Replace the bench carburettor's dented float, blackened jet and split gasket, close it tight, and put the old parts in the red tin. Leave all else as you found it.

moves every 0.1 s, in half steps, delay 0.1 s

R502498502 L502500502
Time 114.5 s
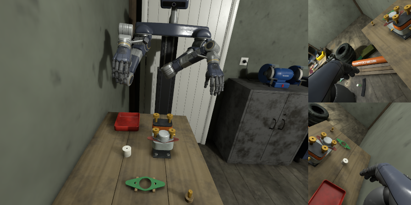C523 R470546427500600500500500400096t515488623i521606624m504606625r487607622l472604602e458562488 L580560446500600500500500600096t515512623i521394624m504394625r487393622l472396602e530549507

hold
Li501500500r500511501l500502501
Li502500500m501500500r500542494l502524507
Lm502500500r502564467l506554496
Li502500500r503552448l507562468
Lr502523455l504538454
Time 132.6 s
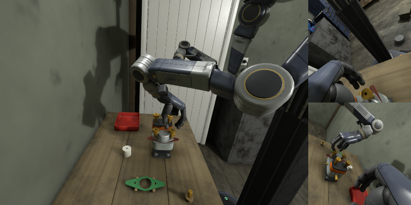C523 R528552445485595473455469416028t515525624i524569625m506568625r490541566l479539560e600545443 L522574371500600500405500470029t515475624i524431625m506431625r490460567l479461560e557522324

L504510500
L504520498t500495500i500503500m500504500
L504524498t500494500i500504500m500505500
L502522500i500504500m500505500
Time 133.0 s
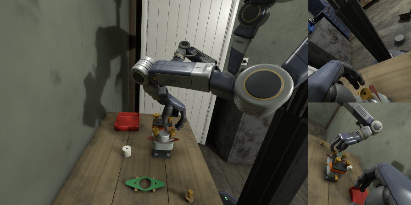C523 R529552445485595473455469416028t515525624i524569625m506568625r490541566l479539560e600545443 L523576371500600500405500470028t515474625i524432625m506432625r490460567l479461560e558523324

L502512500t501500500i500504500m500505500
L502504500502496500500i500504500
L502500498502478500500t500498499i500499500m500501499l500500499
L502500498500454502500t501488497i499502499m500503498r500500498l500500498
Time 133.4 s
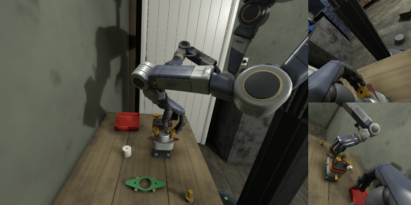C523 R528552445485595473455469416028t515525624i524569625m506568625r490541566l479539560e600545443 L523580371500600500405500469021t515472625i524436625m506437626r490460567l479461560e558523324

L502500498500426502500t502480494i499507498m500507497r500500497l501500497
L504500498500406500500t503476492i498511497m500510496
L506498498500396500500r500500497l501499497
L506498498500394500500m500509496r500500497
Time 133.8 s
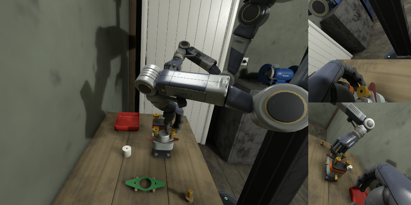C523 R528552445485595473455469416028t515525624i524569625m506568625r490541566l479539560e600545443 L522580371500600500432500426017t513469624i524436625m506438625r490460564l479461558e569532319

L506498500502396500500l500500498
L506498500500396500500t506478492r500500497l500500498
L506498502500396500500l500500498
L506498502500396500500
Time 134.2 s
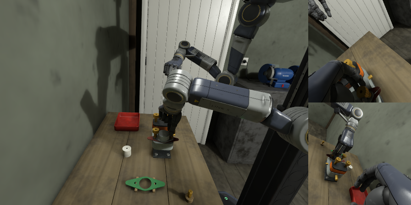C523 R529552445485595473455469416028t515525624i524569625m506568625r490541566l479539560e600545443 L522580370500600500505500400017t512469624i523436625m506438625r490460561l479460555e591542320

L506498502500396500500i499511496r500499497l500499498
L506498503500396500500
L506498503500402502500
L506498503500410502500t506479493r500499499l500499498
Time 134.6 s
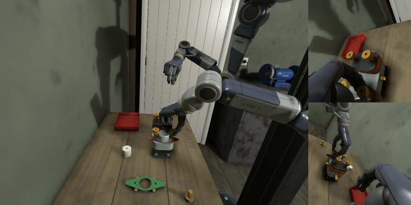C523 R529552445485595473455469416028t515525624i524569625m506568625r490541566l479539560e600545443 L523580370501600500574500433017t513468624i524436625m506438625r490459558l478459552e612546328

L504498504500414500500
L504498506500416500500
L502498506498416500500r499499499
L502498506498412500500
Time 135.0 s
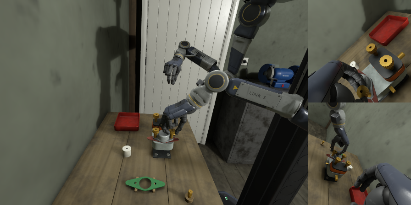C523 R529552445485595473455469416028t515525624i524569625m506568625r490541566l479539560e600545443 L523580370500600501600500493017t514468624i524436625m506438625r490459557l478458551e615545328

L502498506500406500500
L500498504500402500500e383484512
L498498504498398500500
L498498502498396500500
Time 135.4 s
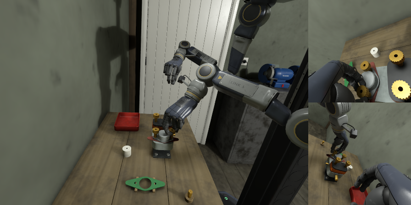C523 R529552445485595473455469416028t515525624i524569625m506568625r490541566l479539560e600545443 L523580371500600501581499559017t514468624i524436625m506438625r490458556l478458550e596544327

L498496502498400500500t505482494i498509497m499507497r500499500
L498496502500432500500t502493498i499503499m500503499
L500498502500470500500t500501500i500499500m500499500r500501500
L500498500t500502500i500498500m501498500r500501500
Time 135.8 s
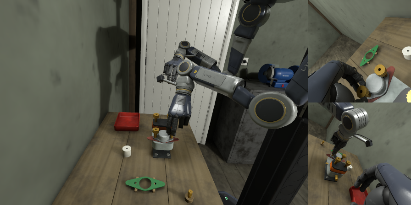C523 R529552445485595473455469416028t515525624i524569625m506568625r490541566l479539560e600545443 L523580371500600500527500596017t513469624i524436625m506438625r490457556l478458550e580539338

Lt501503500i500497500m500498500
Lt501503500i500496500m500497500
Lt501503500i500498500
L502498500500506500500i500501500m500498499
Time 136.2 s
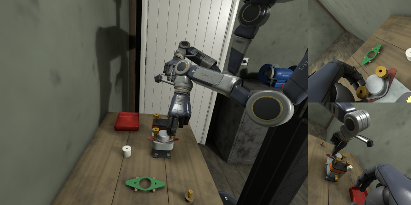C523 R529552445485595473455469416028t515525624i524569625m506568625r490541566l479539560e600545443 L523580371499600500523500597024t513472624i524432625m506434625r490458556l478458550e579538338

L502498498500540500500
L504500496500580500500
L506500496500600500500t500501500r500500501l500501501
L506498498500604500500t501501500i500499500m500499501r500502503l501503503
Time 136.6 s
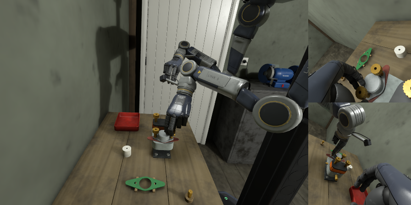C523 R528553445485595473455469416028t515525624i524569625m506568625r490541566l479539560e600545443 L523580371500600500551500586026t514474624i524433625m506433624r490458556l478458550e585541333

L504498500500600500500r500501506l500501504
L502500500500596502500i500498500r500501504l501501503
L502500500500592502500r500500503l501500506
L500498498500588502500r500500502
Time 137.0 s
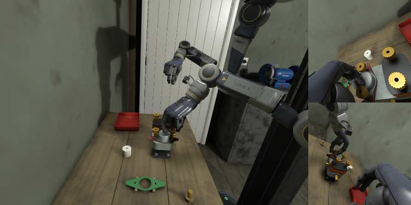C523 R529552445485595473455469416028t515525624i524569625m506568625r490541566l479539560e600545443 L523580371501600500596499527028t515475624i524432625m506431625r490460561l478460554e606545326

L500498496500584502500r500500502
L502500496500584502500r500500502
L502500496500588502500r500500502
L500500496500594500500r500500502
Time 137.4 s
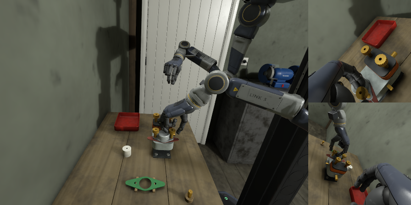C523 R529552445485595473455469416028t515525624i524569625m506568625r490541566l479539560e600545443 L523579371500600500593500463029t515475624i524431625m506431625r490460564l479461559e616546328

L500500498500600500500r500500502
L502500500500604500500
L502500498500606500500
L504498498500606500500e390472457
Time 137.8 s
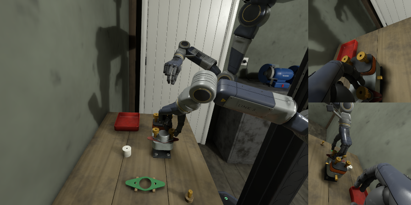C523 R528552445485595473455469416028t515525624i524569625m506568625r490541566l479539560e600545443 L523580371500600500545500411029t515475624i524431625m506431625r490460566l479460559e603545324

L504498500500606500500
L502500498500606500500
L502500500500606498500
L502498500500604498500
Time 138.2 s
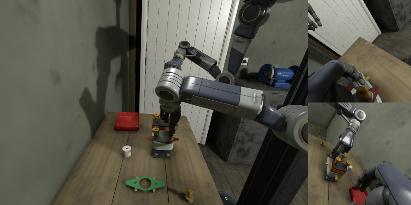C523 R528552445485595473455469416028t515525624i524569625m506568625r490541566l479539560e600545443 L523580371499600500467500406029t515475624i524431625m506431625r490460566l479460559e580538317

L502498500500602500500t500499500i500501500m500502500
L502498500500588500500t500496500i500504500m500504500
L502498500500566500500m500504500
L502498500500540500500t500496500i500504500m500504500
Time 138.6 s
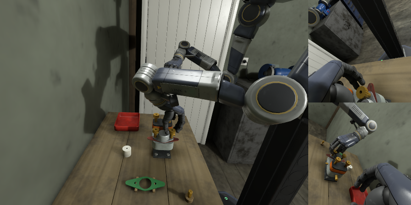C523 R528552445485595473455469416028t515525624i524569625m506568625r490541566l479539560e600545443 L523580371500600500412500453026t515474624i524432625m506433625r490460566l479460559e561526322

Lt500497500i500504500m500504500
L504500498500486502500t500501500m500504500
L504500498500458502500t500499500i499500500m500501500
L502500496500430500500t501491498i499502499m500503498r500500499l500500499
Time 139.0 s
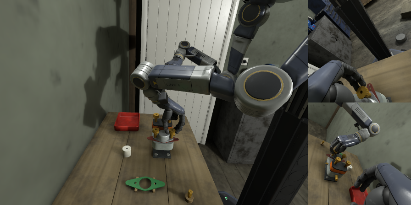C523 R529552445485595473455469416028t515525624i524569625m506568625r490541566l479539560e600545443 L523579371500600500406500465020t515472624i524436625m506437625r490460566l479460559e559524324

L502500496500408500500t502484495i499504498m500505497r500500497l500500497
L504500498500398500500t502483495i499507498m500507497
L504498498502396500500i499508498m500508497r500500497e595552482
L504498500500396500500r500500497l501499498
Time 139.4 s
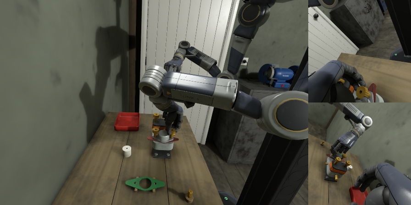C523 R528552445485595473455469416028t515525624i524569625m506568625r490541566l479539560e600545443 L523580371500600500445500416018t514469624i524436625m506437625r490460564l479460557e573534318

L504498500500396502500t503485496m499509497l501499498
L504498500500396502500r500500497l501499498
L504498500500396500500r500500497l500500498
L504498502500396500500
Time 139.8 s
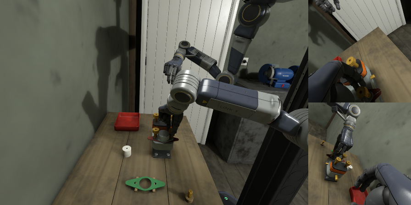C523 R529552445485595473455469416028t515525624i524569625m506568625r490541566l479539560e600545443 L523580370500600500521500402018t514469624i524437625m506437625r490460561l479459554e596544321

L504500502498396500500r500499497l500500498
L504498500498402500500
L504498500500410502500
L504500502500414502500r500499499l500499499
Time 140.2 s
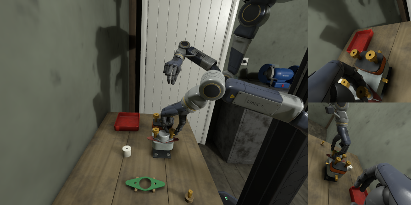C523 R529552445485595473455469416028t515525624i524569625m506568625r490541566l479539560e600545443 L523579370501600500583499445017t515469624i524436625m506437625r490459557l479459552e614546328

L504500502498416500500
L502500502498416500500
L502500502498412500500r499498499
L502500502500408500500
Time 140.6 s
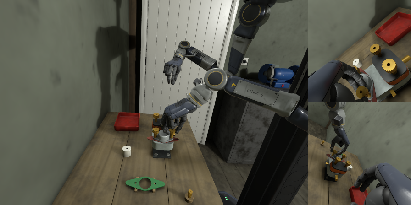C523 R529552445485595473455469416028t515525624i524569625m506568625r490541566l479539560e600545443 L523579371500600500600500506017t515469624i524437625m506437625r490459556l478458551e612545327

L502500502500402500500
L500498500500398500500
L500498500500396500500
L500498500500396500500t501486496i499506498m500507497
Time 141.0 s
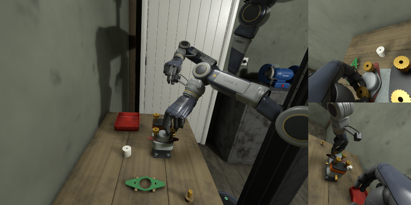C523 R528552445485595473455469416028t515525624i524569625m506568625r490541566l479539560e600545443 L523579371499600500571500571017t515469624i524437625m506437625r490457556l478458551e591543329

L502498500502424498500t501494498i499503499m500503498
L502498500502466498500t501500500i500499500m500499500
Lt501502500i500498500m500499500
L504500498500498500500t501503500i500497500m500498500
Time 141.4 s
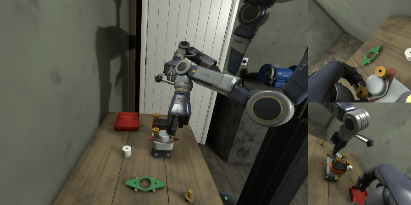C523 R528553445485595473455469416028t515525624i524569625m506568625r490541566l479539560e600545443 L523579371500600500524500597019t514470624i524436625m506436625r490457556l478458551e579538338

Lt501503500i500496500m500497500
L502500500t500503500m500497500
Li500499500m500497500r500501502l500501502
Lr500502506l500501503
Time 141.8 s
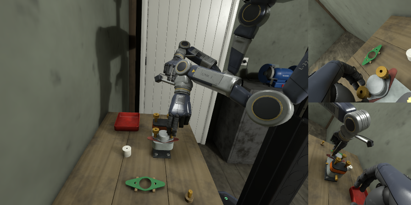C523 R529552445485595473455469416028t515525624i524569625m506568625r490541566l479539560e600545443 L523579371499600500523501597026t515474624i524432625m506433625r490457556l478458551e579538339

L502498498502514500500i499500500r500501504l501503504
L502498498502552500500i500499500r501503504l501501505
L504500496500588500500r500502504l500500503
L506500496500602500500l500500503
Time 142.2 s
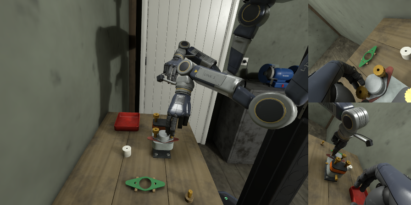C523 R528553445485595473455469416028t515525624i524569625m506568625r490541566l479539560e600545443 L523579371500600500540500592028t515475624i524432625m506431625r490459561l479461555e582540336

L504498498500604500500r500500502
L502498500500602502500r500499502
L502500500500598502500l501500501
L502500498500592502500m501500500
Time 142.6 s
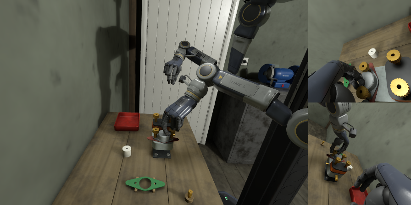C523 R529552445485595473455469416028t515525624i524569625m506568625r490541566l479539560e600545443 L523579371501600500593499538029t515475624i524431625m506431625r490461564l478461558e602545326

L500498498500586502500
L500498498500584502500r500500501l500500501
L502500496500586502500
L502500496500590500500
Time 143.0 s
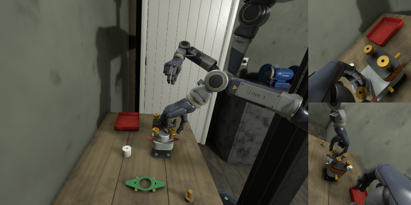C523 R529552445485595473455469416028t515525624i524569625m506568625r490541566l479539560e600545443 L523579371500600500596500473029t515475624i524431625m507431625r490460566l479461559e615545328

L500500496500596500500
L500498498500602500500
L502498500502606500500
L502500500502606500500
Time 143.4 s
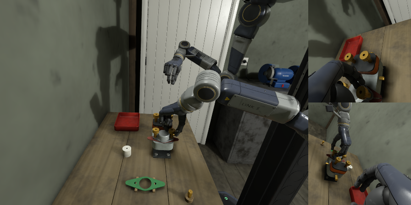C523 R529552445485595473455469416028t515525624i524569625m506568625r490541566l479539560e600545443 L523579371500600499555500416029t515475624i524431625m507431625r490460566l479461560e606545326

L502500498500606500500
L504498498500606500500
L504498500500606500500
L502500500500604500500
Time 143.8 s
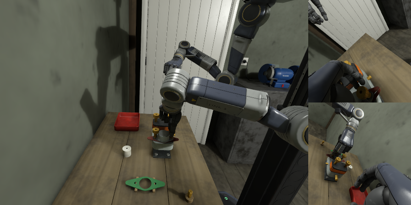C523 R528552445485595473455469416028t515525624i524569625m506568625r490541566l479539560e600545443 L523579371500600500478500402029t515475624i524431625m507431625r490460566l479461560e584540319

L500498500498604500500
L502498500500598500500t500495500i500504500m500505500e414440523
L502498500500578500500
L502498498500556500500i500504500m500505500
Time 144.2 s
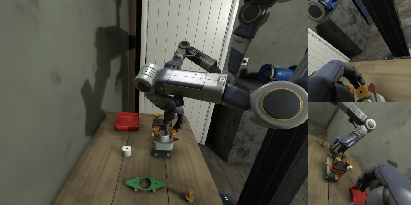C523 R528552445485595473455469416028t515525624i524569625m506568625r490541566l479539560e600545443 L523579371500600500416500445027t515474624i524432625m507432625r490460566l479461560e563528321

L504498498500530500500t500501500i500504500
L502498498500504500500i500504500m499500500
L502500498500476500500t500498499i499500500m500502499
L502500498500448500500t501491498i499502499m500505498r500500498l500500498
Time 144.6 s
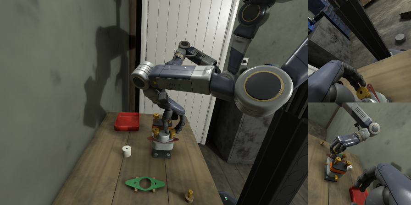C523 R529552445485595473455469416028t515525624i524569625m506568625r490541566l479539560e600545443 L523579371500600500405500468022t515473624i524436625m507436626r490460566l479461560e558524324

L502500498500420502500t501487497i499504498m500506497r500500497l501500497
L504500498500402502500t501492499i500503499m500504499
L504498498502396500500t502491498i499504499m499505499r500500497l501499497
L504498498502396500500t502490497i499505499m499505498r500500497
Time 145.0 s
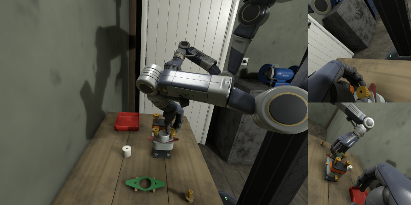C523 R528552445485595473455469416028t515525624i524569625m506568625r490541566l479539560e600545443 L522579371499600500436499423019t514470624i524436625m507437625r490460564l479461557e570532319

L504500500500396500500t503488497m499507498l500500498
L504500500500396500500t503486496i499507498m500507497r500500497l500500498
L504500500500396500500t503485496m500508497l500500498
L504500500500396500500i499507498r500499497l500499498
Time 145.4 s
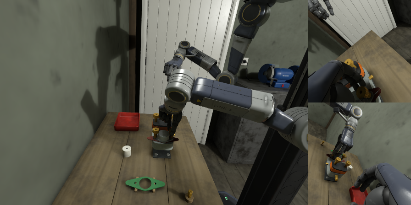C523 R529552445485595473455469416028t515525624i524569625m506568625r490541566l479539560e600545443 L523579371500600500509500400018t514470624i524436625m506437625r490460561l479460555e593543321

L504500500500396500500l500499498
L504500502498398500500r500499498l500499498
L504500502498406500500
L504500502500412502500
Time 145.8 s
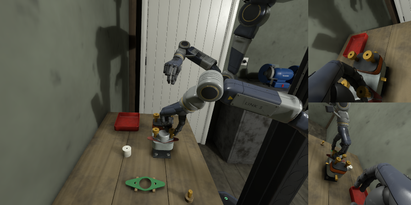C523 R529552445485595473455469416028t515525624i524569625m506568625r490541566l479539560e600545443 L523579370500600500577500436018t514469624i524436625m506437625r490459558l478459552e612545328

L504500502500414500500t504485496r499499499l500499499
L504500502498414500500
L502500502498412500500
L502500502498408500500r500498499
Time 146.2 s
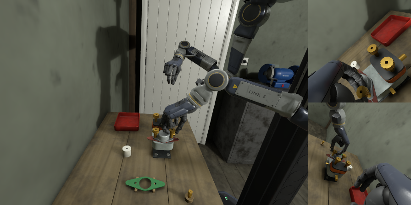C523 R528552445485595473455469416028t515525624i524569625m506568625r490541566l479539560e600545443 L523579370500600501600500497017t515469624i524436625m506437625r490459557l478458551e614545328

L502500502500404500500e390492499
L500500502500400500500
L500500500498398498500
L500498500498396498500
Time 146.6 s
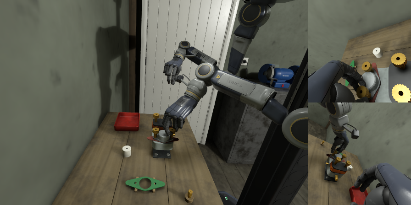C523 R529552445485595473455469416028t515525624i524569625m506568625r490541566l479539560e600545443 L523579371499600501577500564017t515469624i524436625m506438625r490457556l478458551e594544328

L500498502500408498500t502490497i499505499m500505498
L502498500500444498500t500497500i500501500m500501500
L502498500500480498500t500501500i500499500m500499500
Lt501502500i500498500m500498500e501498510
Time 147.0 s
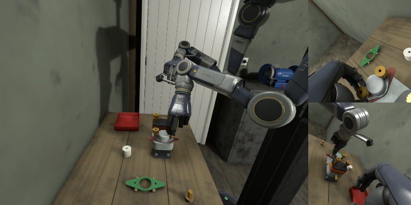C523 R528552445485595473455469416028t515525624i524569625m506568625r490541566l479539560e600545443 L523579371499600500525500597018t514470624i524436625m506437625r490457556l478458551e580539338

Lt501503500i500496500m500497500
L502500500500500500500t501503500i500496500m500496500
hold
Lt500502500i500499500r500502504l500502503
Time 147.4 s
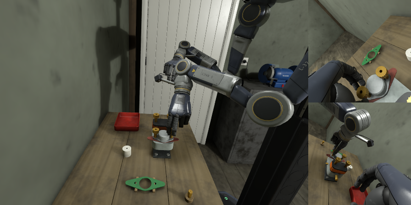C523 R529552445485595473455469416028t515525624i524569625m506568625r490541566l479539560e600545443 L523579371500600500523500597025t515473625i524433625m506434625r490457556l478458551e580538339

L502500498500514500500m500499500r500501504l501503505
L504500498500552500500r500502507l500501503
L504500498500588500500r500500504l501501505
L506498498500602500500r500500504
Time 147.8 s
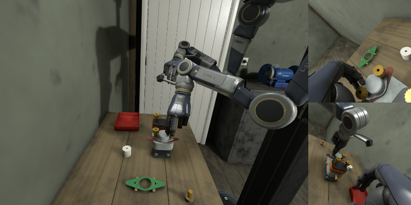C523 R528553445485595473455469416028t515525624i524569625m506568625r490541566l479539560e600545443 L523579371500600500540500592028t515475625i524432625m506432625r490459560l478460555e583540336

L504498498500604500500r500500502l501501504
L504498498500602502500r500500502
L502498498500598502500
L502500498500594502500r500501501l500500501
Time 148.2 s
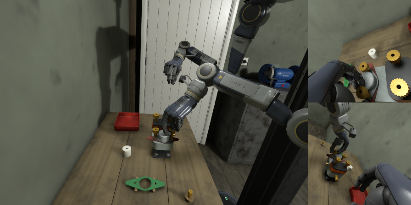C523 R529552445485595473455469416028t515525624i524569625m506568625r490541566l479539560e600545443 L523579371501600500593499538028t515475625i524432625m506432625r490459564l479461559e603545327

L500500498500590502500r500501501
L500500498500586502500
L500498498500586500500
L502500496500590500500
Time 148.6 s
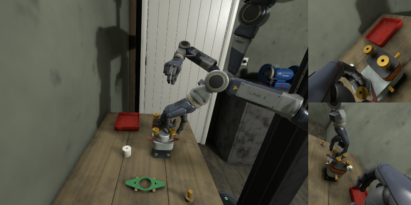C523 R529552445485595473455469416028t515525624i524569625m506568625r490541566l479539560e600545443 L523579371500600500596500471028t515475625i524432625m506432625r490460566l479461560e616545328

L502500496500598500500
L502500498500604500500
L502498500502606500500
L502498500502606500500
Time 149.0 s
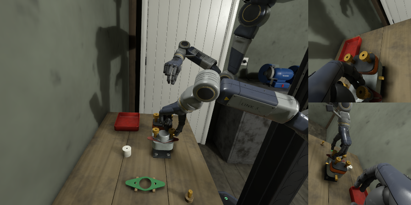C523 R529552445485595473455469416028t515525624i524569625m506568625r490541566l479539560e600545443 L523579371500600499553499415028t515475625i524432625m506432625r490460566l479461560e606545326

L502500498500606500500e388470461
L502500498500604500500
L502498498500604500500
L502498500500604500500
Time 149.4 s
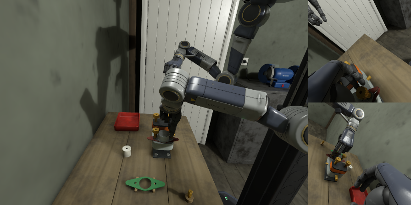C523 R528552445485595473455469416028t515525624i524569625m506568625r490541566l479539560e600545443 L523579371499600500477500403028t515475625i524432625m506432625r490460566l479461560e583540319

L502498500498604500500
L502498500500596500500t500494500i500505500m500505500
L502498500500578500500
L502500500500554500500i500505500m500505500
